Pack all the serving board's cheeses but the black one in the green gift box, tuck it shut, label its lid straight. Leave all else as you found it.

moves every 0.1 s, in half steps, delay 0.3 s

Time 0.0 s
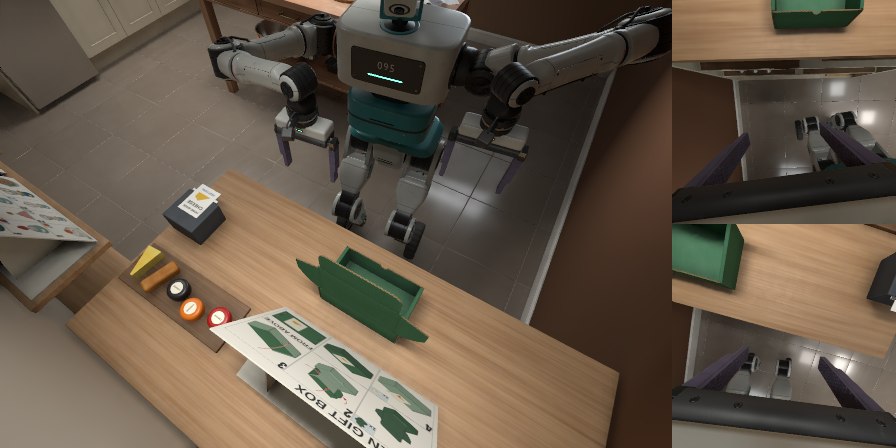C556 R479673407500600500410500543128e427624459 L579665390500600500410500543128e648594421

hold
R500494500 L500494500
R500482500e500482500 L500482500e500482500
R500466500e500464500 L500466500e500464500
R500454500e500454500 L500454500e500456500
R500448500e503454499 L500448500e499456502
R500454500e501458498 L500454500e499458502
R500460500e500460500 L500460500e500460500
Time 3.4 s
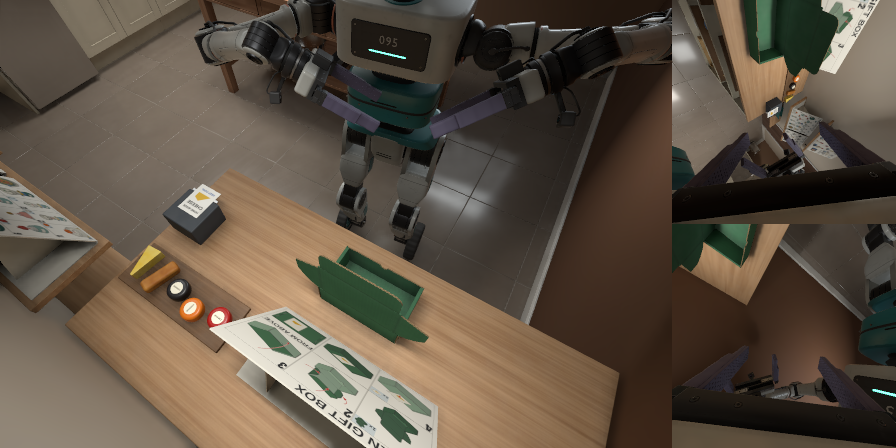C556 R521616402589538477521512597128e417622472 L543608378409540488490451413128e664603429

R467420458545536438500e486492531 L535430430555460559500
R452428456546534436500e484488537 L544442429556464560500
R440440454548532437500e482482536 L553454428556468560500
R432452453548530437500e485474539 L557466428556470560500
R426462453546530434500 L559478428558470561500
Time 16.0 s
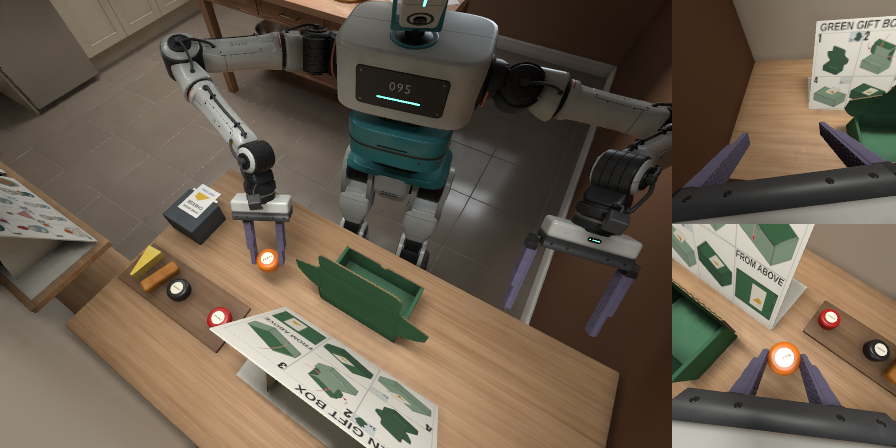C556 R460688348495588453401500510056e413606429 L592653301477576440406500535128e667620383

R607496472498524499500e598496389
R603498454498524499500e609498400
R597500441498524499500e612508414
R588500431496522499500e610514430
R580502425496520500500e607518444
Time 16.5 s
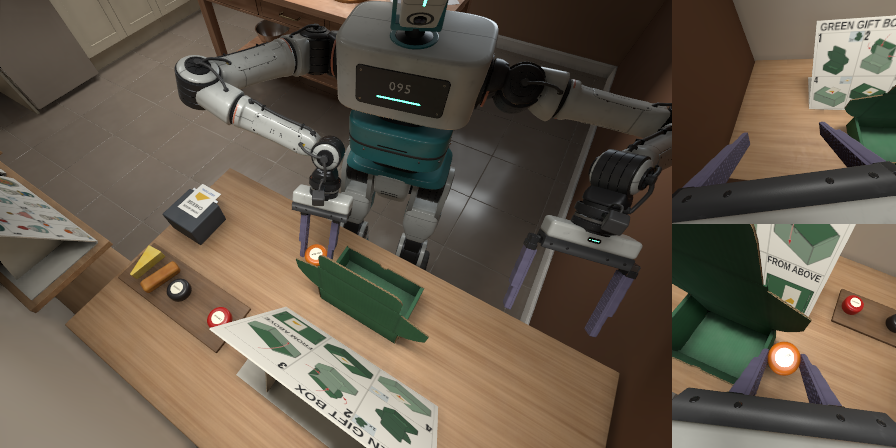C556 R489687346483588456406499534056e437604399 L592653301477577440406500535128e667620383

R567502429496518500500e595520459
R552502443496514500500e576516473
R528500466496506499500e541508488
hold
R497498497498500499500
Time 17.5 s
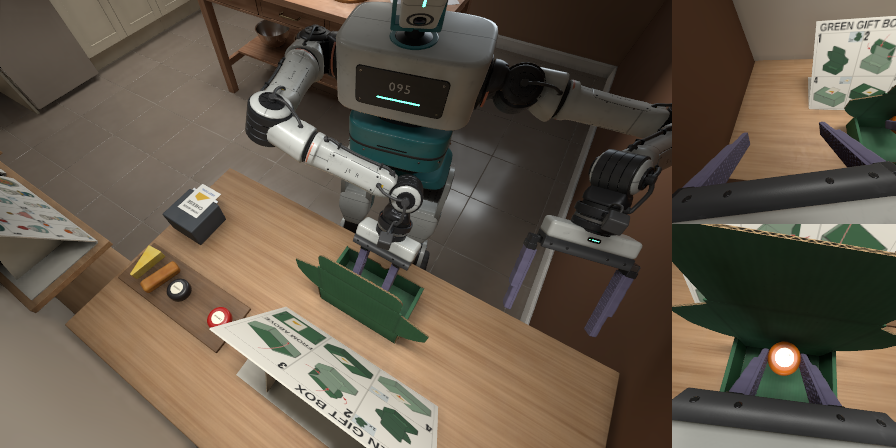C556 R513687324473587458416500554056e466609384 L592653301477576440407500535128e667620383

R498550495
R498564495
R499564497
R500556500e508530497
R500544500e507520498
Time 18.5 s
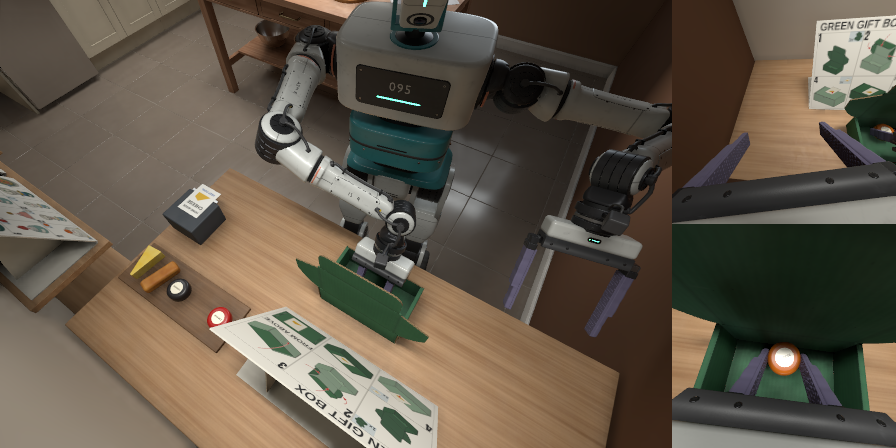C556 R512708324473587458416500554056e469621383 L592654301477576440406500535128e667620383

hold
hold
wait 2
R500478500
R500452500
R502432501
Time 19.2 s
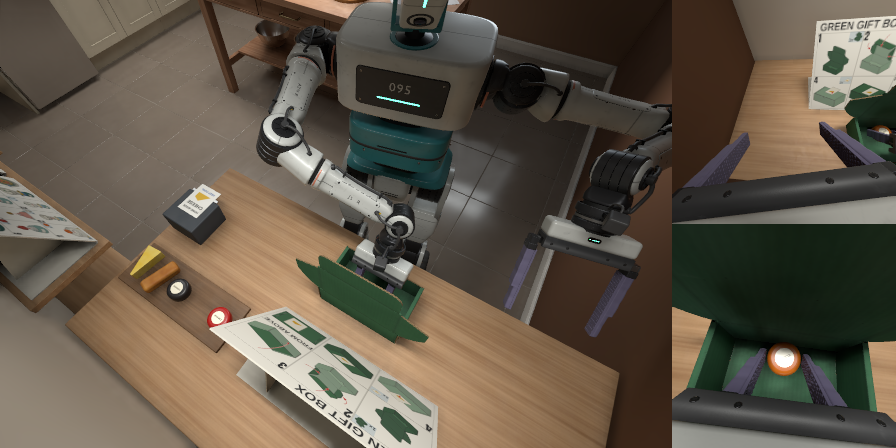C556 R512709324473587458416500554065e469622383 L592653301477576440407500535128e667620383

R498422506e488454504
R484422515503500499500e472444511
R464432527505498498503e452450518
R437462542509496499500
R414492553511494498504
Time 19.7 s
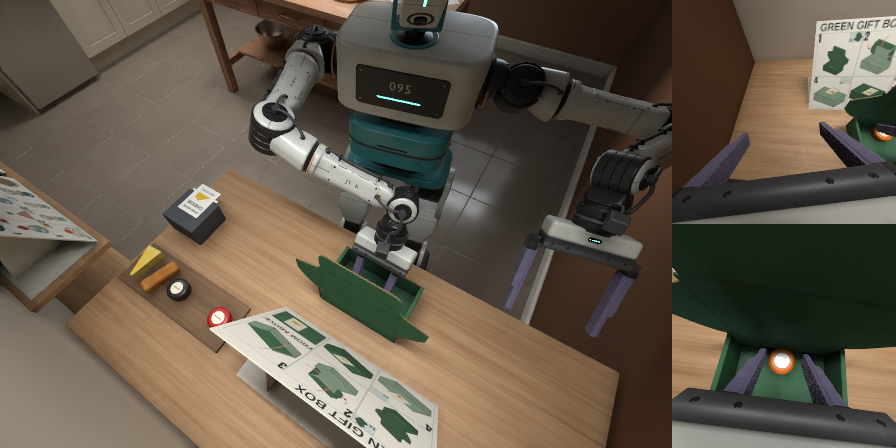C556 R511691325474587458416500554065e464611384 L592653301477576440406500535128e667619383

R405508560512494496500
R404510562512494496500e403496557
R405508560511496498500e409492566
R403508557511496498504e415496572
R398510549511498498500e422502577
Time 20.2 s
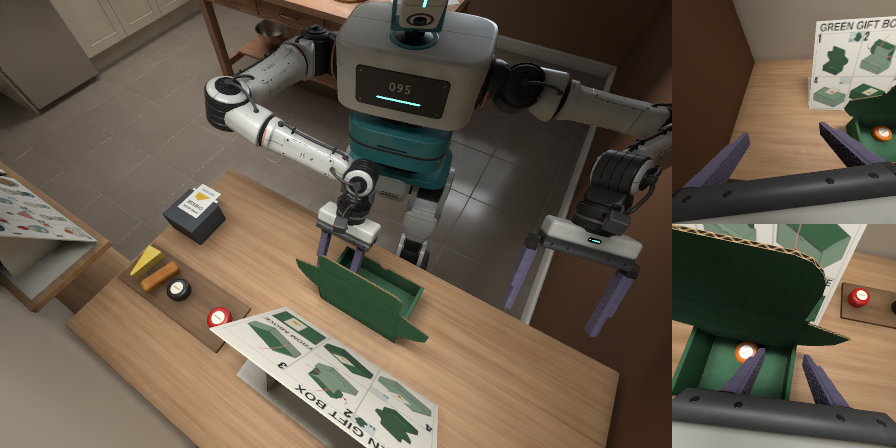C556 R489687340478591465413498549069e439607397 L592653301477576440407500536128e667619383

R394510532510498497500e432508577
R394510503510500497500e451508563
R399508472508502497503
R407506447505504498500
R413506431503504497500
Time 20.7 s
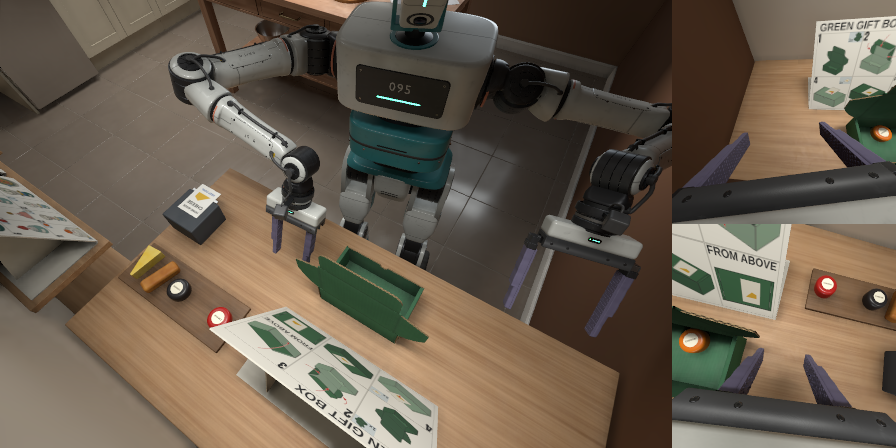C556 R462690350482594472411497546073e420607417 L592653301477576440407500536128e667620383

R421506421501504498500
R425506416501506498500e522512465
R428504415501506498500e528512459
R429502415499506497500e535516453
R438504427498506499500
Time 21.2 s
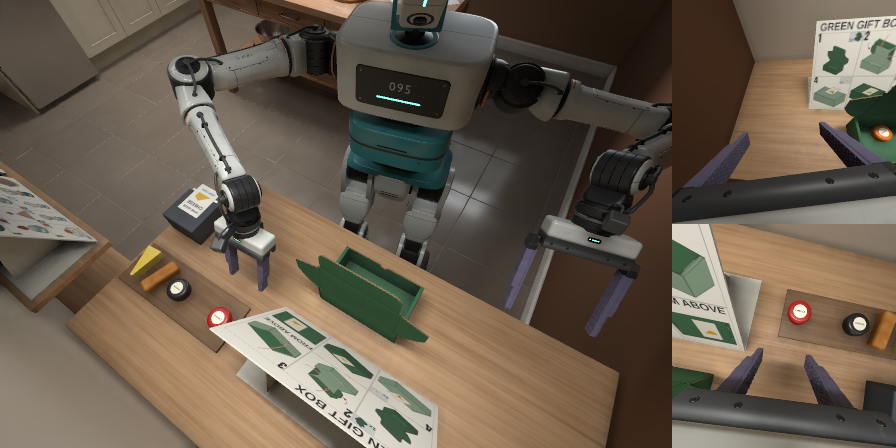C556 R438692331485596477413498550076e420611415 L592653301477576440406500535128e667620383

R451502443498506499500
R473500469
hold
hold
R501500498
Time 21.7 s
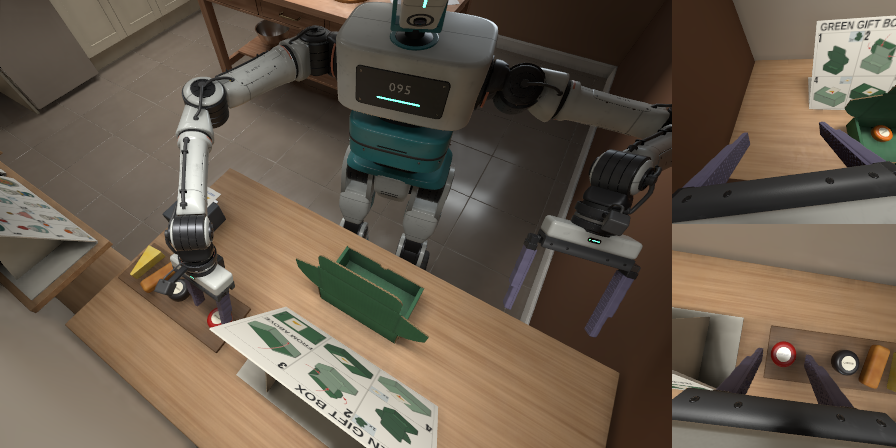C556 R423692315486597478416500554076e429616405 L592653301477576440406500535128e667620383

hold
hold
R502526501
R501550503
R501556503
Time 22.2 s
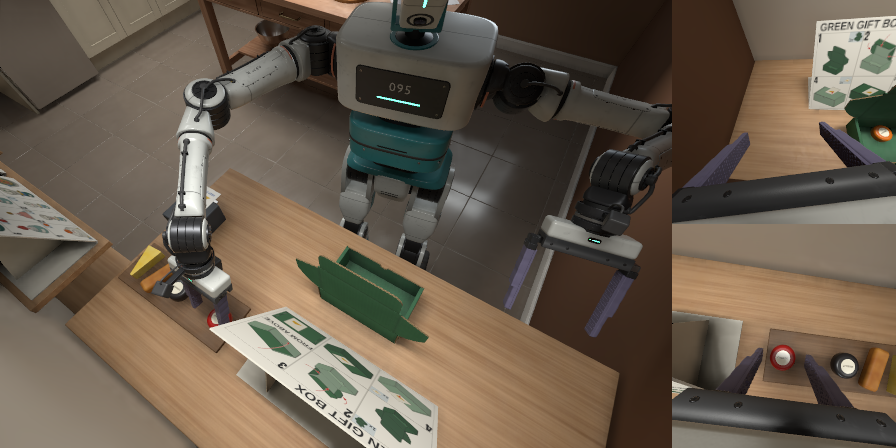C556 R423692315485596477416500554076e429616405 L592653301477576440407500535128e667620383

R502546501
R502540501
R500534500
R498520499
Re502496501
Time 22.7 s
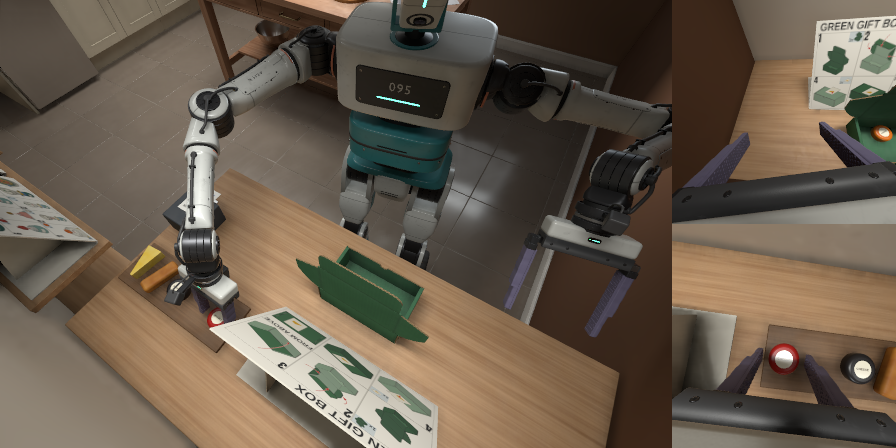C556 R423705315485596477416500554076e430623404 L592653301477576440406500535128e667620383

R500500500
R502500501499500502476
R502502501500500500500
hold
hold
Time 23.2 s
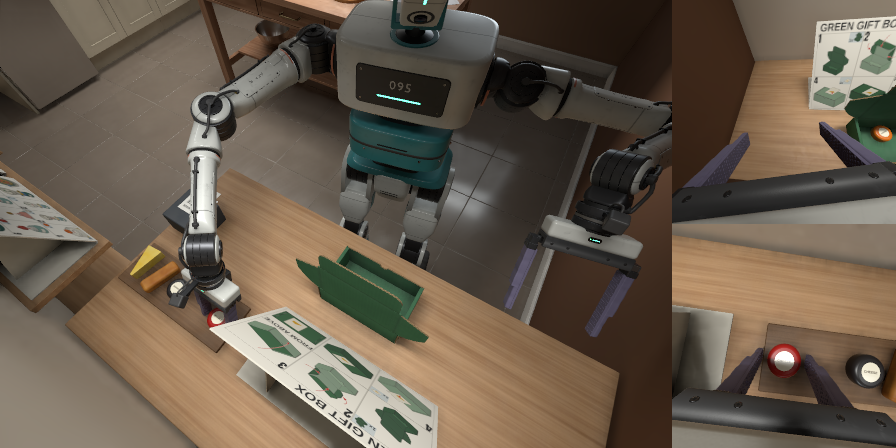C556 R423708315485596477416500554076e430623403 L592653301477576440406500535128e667619384

hold
hold
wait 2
R500478500
R502452501
R512428509
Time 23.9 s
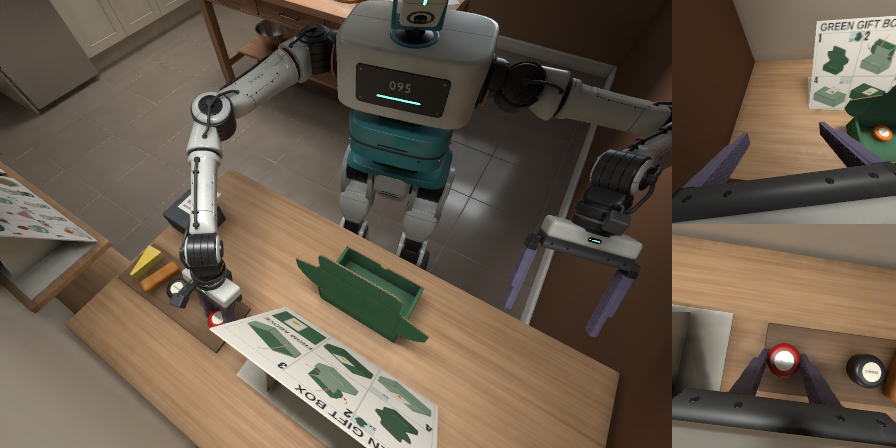C556 R423708315485596477416500554056e430623403 L592653301477576440406500535128e667619384

R526422523
R549440546503500497500e476452529
R572468570506500496500 Le499506497
R581482580508500497500
R582484582
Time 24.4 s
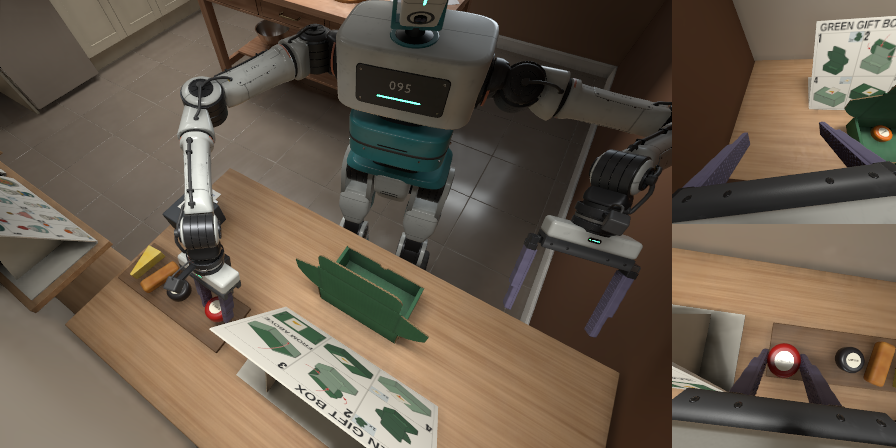C556 R429691320486596477416501554056e425613409 L592653301477576440407500536128e667620383

R584490583505500498500
R585492579505500498500
R591496571
R599498561
R607498540e532488461
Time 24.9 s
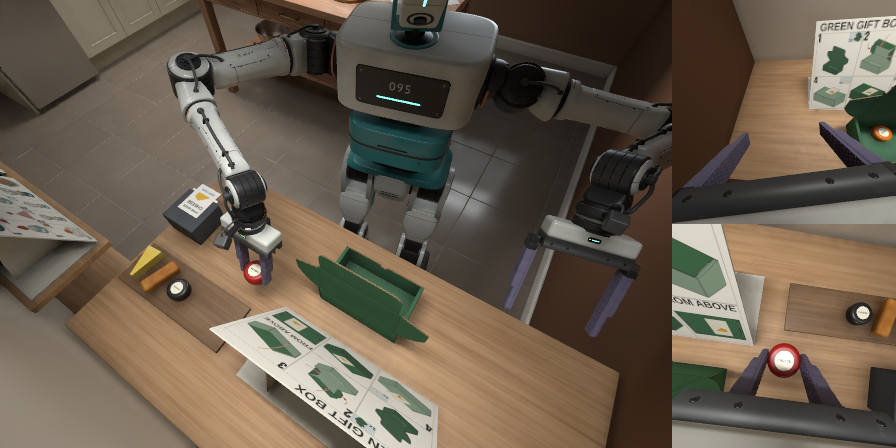C556 R452687342487597480416500554056e420607417 L592653301477576440407500536128e667620383

R611498518502500501500e550486442
R614502498e565492430
R615502484498500499500e576498428
R612502474496500500500e584504431
R611502467e587502439
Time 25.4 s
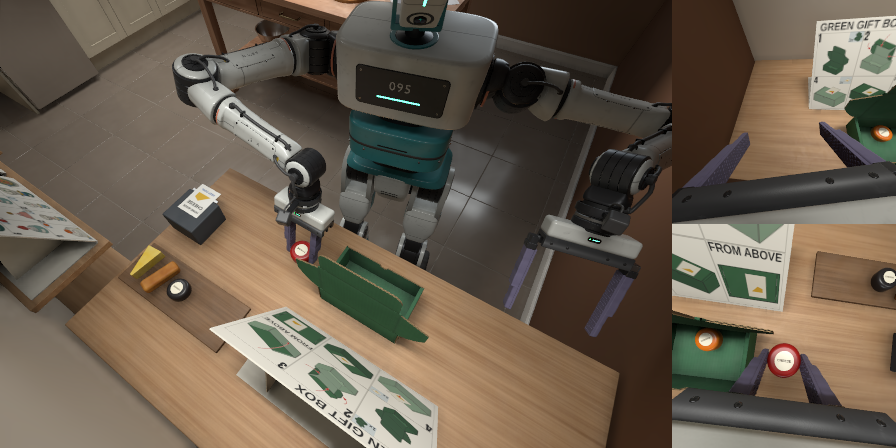C556 R481687350486597481416499554056e430604405 L592653301477577440406500535128e667620383

R609502462496500500500
R605502461496500500500
R592502466494498500500
R572502474
R538500484
